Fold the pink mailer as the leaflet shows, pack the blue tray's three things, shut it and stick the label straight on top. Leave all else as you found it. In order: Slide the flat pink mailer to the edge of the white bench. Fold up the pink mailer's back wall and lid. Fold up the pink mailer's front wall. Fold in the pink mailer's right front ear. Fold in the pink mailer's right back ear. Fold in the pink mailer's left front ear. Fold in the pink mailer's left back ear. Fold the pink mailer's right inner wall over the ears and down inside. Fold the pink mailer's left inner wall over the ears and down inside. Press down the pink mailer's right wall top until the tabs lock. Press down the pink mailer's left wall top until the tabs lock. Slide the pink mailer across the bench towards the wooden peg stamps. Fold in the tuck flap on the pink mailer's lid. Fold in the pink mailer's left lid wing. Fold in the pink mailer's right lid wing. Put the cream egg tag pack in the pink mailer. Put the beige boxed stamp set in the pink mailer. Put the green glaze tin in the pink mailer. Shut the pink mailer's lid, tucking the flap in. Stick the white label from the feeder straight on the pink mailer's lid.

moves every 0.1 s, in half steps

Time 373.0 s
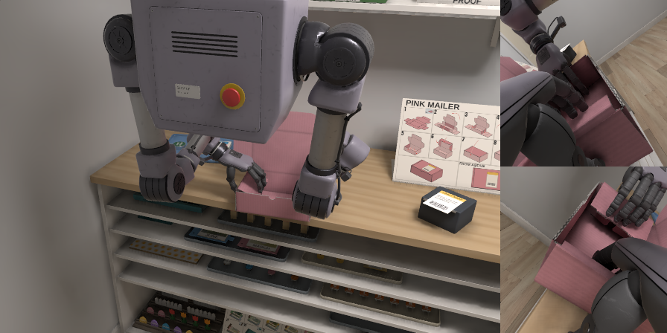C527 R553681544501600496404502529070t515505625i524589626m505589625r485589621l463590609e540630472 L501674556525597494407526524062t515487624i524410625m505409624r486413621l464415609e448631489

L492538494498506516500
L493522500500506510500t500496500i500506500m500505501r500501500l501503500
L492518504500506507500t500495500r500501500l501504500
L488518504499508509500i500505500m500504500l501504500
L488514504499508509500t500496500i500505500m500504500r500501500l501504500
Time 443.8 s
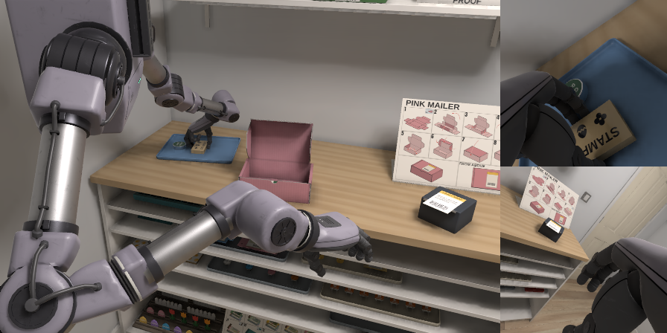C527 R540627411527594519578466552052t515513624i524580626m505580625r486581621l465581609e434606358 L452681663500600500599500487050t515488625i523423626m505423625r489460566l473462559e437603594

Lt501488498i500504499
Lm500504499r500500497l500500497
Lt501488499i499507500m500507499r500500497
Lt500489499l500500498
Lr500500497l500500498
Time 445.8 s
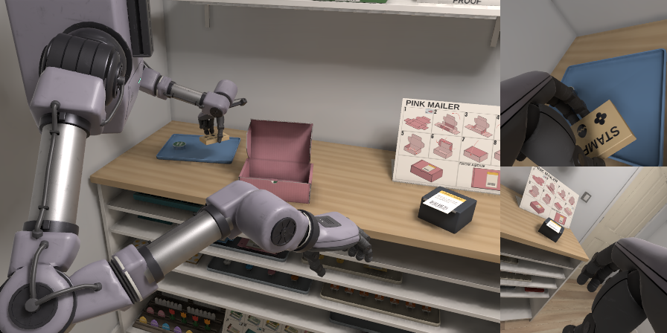C527 R540627411527594519578467552052t515513624i524580626m505580625r486581621l465581609e434606358 L471658629500600500552500415048t515486625i523424626m505423626r488458556l472460551e404591601

L537498396498554499500
L535496395500554500500
L534496394500556500500
L531496390500556500500
L527498389498554499500
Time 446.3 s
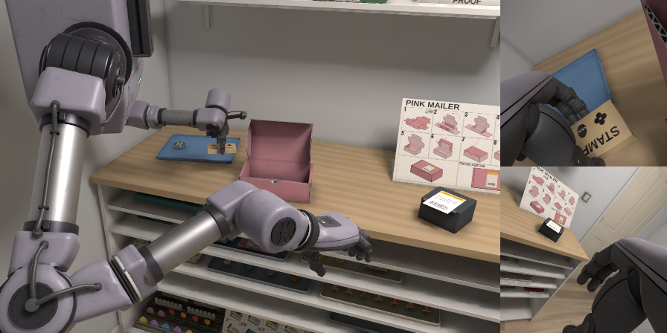C527 R540627411527594519578467552052t515513624i524580626m505580625r486581621l465581609e434606358 L479657602500600500506500400048t515486625i523424626m505423626r488458556l472460551e399614577

L521498387498550499500
L511498390500548500500
L495496389500546500500t500488498r500499499l500499500
L486496395500540500500
L502496425498528499500
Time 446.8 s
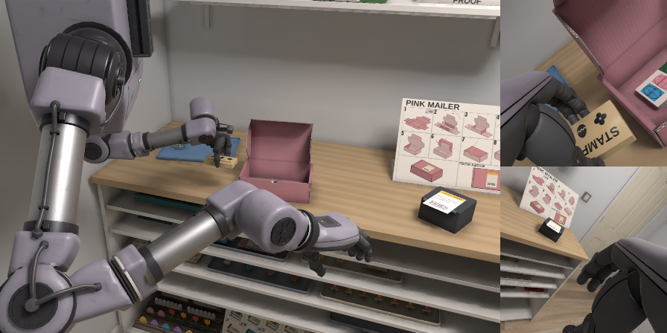C527 R540627411527594519578467552052t515513624i524580626m505580625r486581621l465581609e434606358 L479656574500600500467500406048t515486624i523424626m505423626r488457555l472460551e394625536

L534498463498514499500
L573498483
L602502481500502500500
L633504482500502500500
L646502488
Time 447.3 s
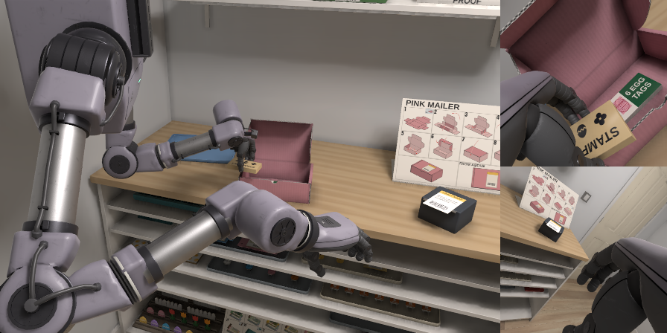C527 R540627411527594519578466552052t515513624i524580626m505580625r486581621l465581609e434606358 L503656569500600500463500407048t514486624i523424626m505423626r488457555l472460551e415631523

L601500496
L540500499
L498502499
hold
L505500503500498497500
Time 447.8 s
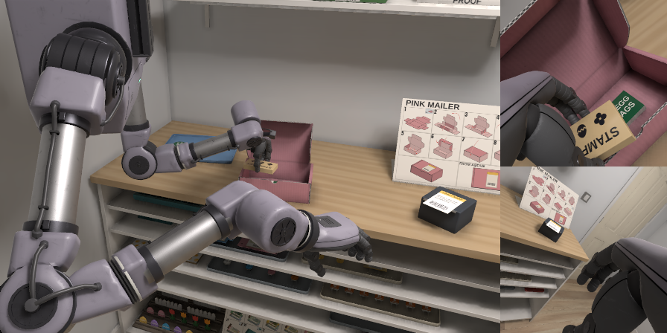C527 R540627411527594519578466552052t515513624i524580626m505580625r486581621l465581609e434606358 L512656568500600500463500407048t514486624i523424626m505423626r488457555l472460551e428631523

L526504526498484499500
L549508549500470500500
L554512555501470498500
L539524545501478498500
L520552531
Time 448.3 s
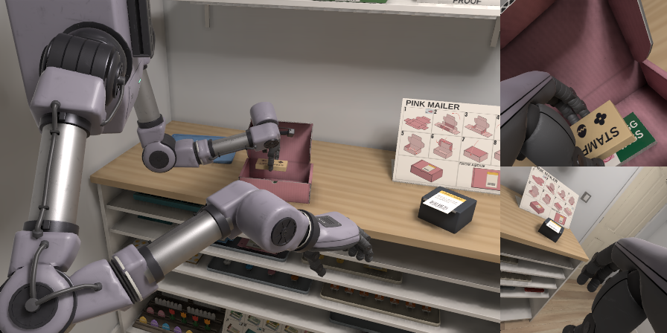C527 R540627411527594519578466552052t515513624i524580626m505580625r486581621l465581609e434606358 L522660578501600500482500402048t514486624i523424626m505423626r488457555l472460551e439631533

L513574524500496500500t502487499i500506499m500506498
L504576512
L499562504
L500544500
L500528500t501491499i500504499m500504499
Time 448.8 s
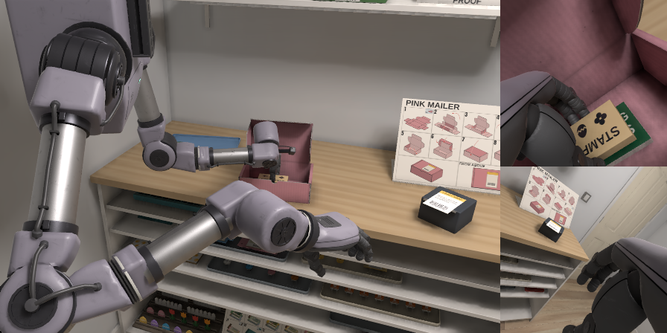C527 R540627411527594519578466552052t515513624i524580626m505580625r486581621l465581609e434606358 L523676581501600500482500402048t515486624i523424626m505424625r488457555l472460551e439630535

L500514500t500497500i500501500m500502500
Lt500501500i500499500m500499500
hold
Lt500501500i500499500m500499500
Li500499500m500499500
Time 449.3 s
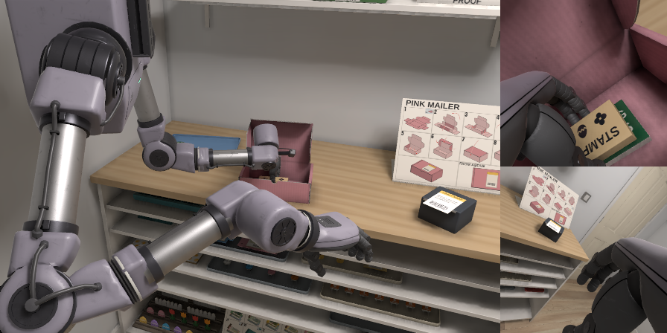C527 R540627411527594519578466552052t515513624i524580626m505580625r486581621l465581609e434606358 L523677581501600500482500402051t515488625i523422626m505422625r488457555l472460551e439630535

Lt500503500i500497500m500497500
Lt500506500i501492500m500493500r500501503l500501502
Lt500504500i501493500r500503506l500501504
Lt500501500i500496500r500502507l500501504
Lr500502506l500501505
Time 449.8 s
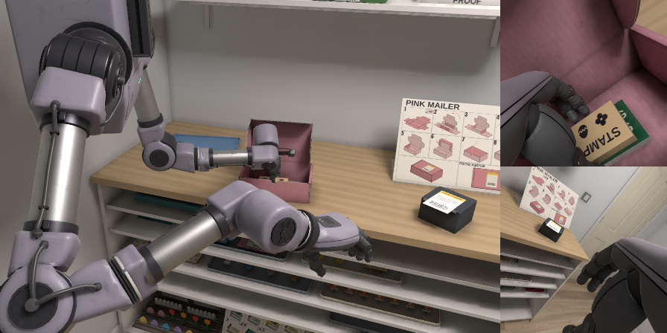C527 R540627411527594519578466552052t515513624i524580626m505580625r486581621l465581609e434606358 L523677581501600500482500402062t515492625i524415626m505415625r489459562l473461555e439631535

Lr500501505
Ll500501503
Lr500500502l500501502
hold
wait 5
L501450498500500503500
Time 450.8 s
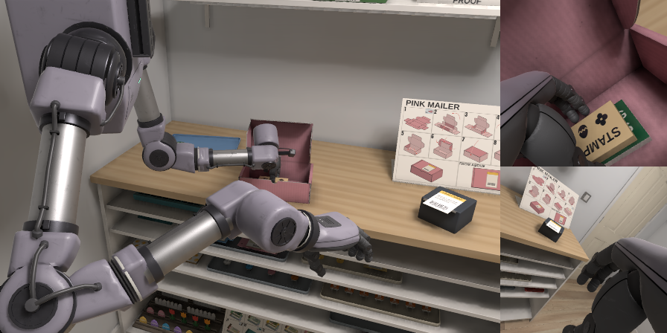C527 R540627411527594519578466552052t515513624i524580626m505580625r486581621l465581609e434606358 L523677581501600500482500402062t515492625i524415626m505415625r489460566l473462559e439631535

L499404492
L492394480502504501500
L478424462500512500500
L452452444499526502500
L432472437499536502500
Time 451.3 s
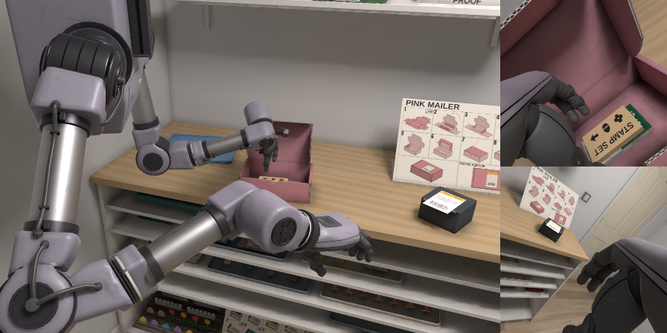C527 R540627411527594519578466552052t515513624i524580626m505580625r486581621l465581609e434606358 L517657572500600500470500404062t515492625i524415626m505415625r489460566l473462559e436631529

L411486456500526500500
L398494484500510500500
L387498508500500500500
L375500517t500501500m500499500
L381500523499496502500
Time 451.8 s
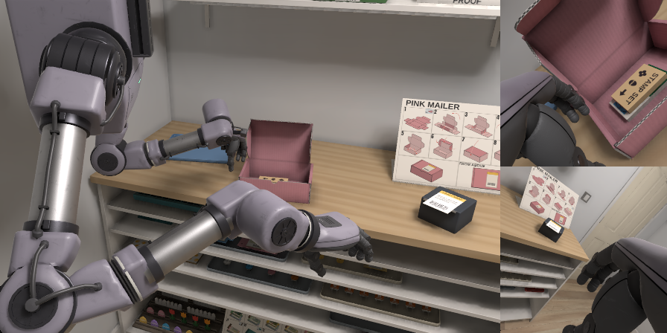C527 R540627411527594520578467552052t515513624i524580626m505580625r486581621l465581609e434605358 L488656571500600500463500407062t515492625i524415626m505415625r489460566l473462559e407629525

L401500533499492502500t500502500i500499500m500498500
L438502564500482500500t500501500
L466508596502470501500t500502500i500498500
L491506616502464501500t500501500m500499500
L498506614499464502500t500502500i500498500m500499500
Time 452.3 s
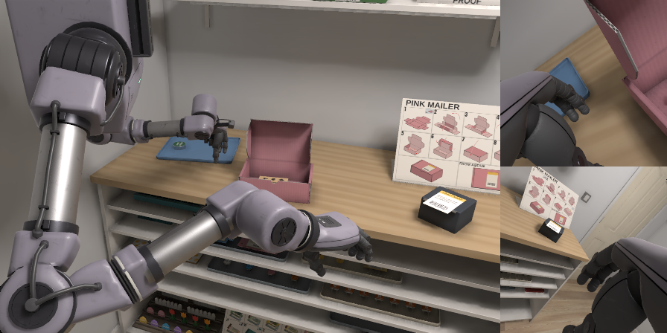C527 R540627411527594520578466552052t515513624i524580626m505580625r486581621l465581609e434605358 L477657591500600500484500401066t515494625i524413626m505413625r489460566l473462559e391620557

L500504615500462500500t500501500m500499500
L501504613502460501500t500501500m500498500
L500504615502458501500t500501500m500499500
L495504614500458500500i500499500m500499500
L496502617500458500500t500501500m500499500
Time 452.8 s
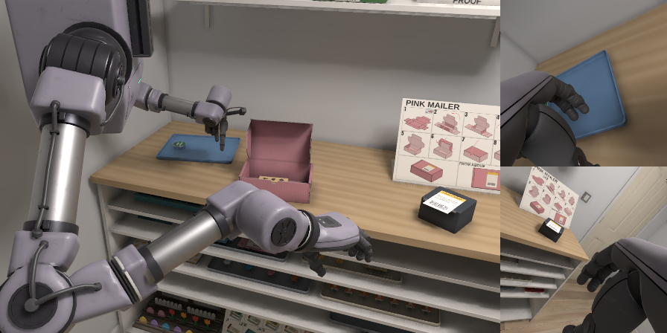C527 R540627411527594520578466552052t515513624i524580626m505580625r486581621l465581609e434605358 L476658621500600500520500402069t515495625i524412626m505411625r489460566l473462559e398600592

L501502613500458500500t500502500i500498500
L506504609500456500500m500499500
L505504614502452501500m500499500
L506504612502452501500
L508506603503454500500
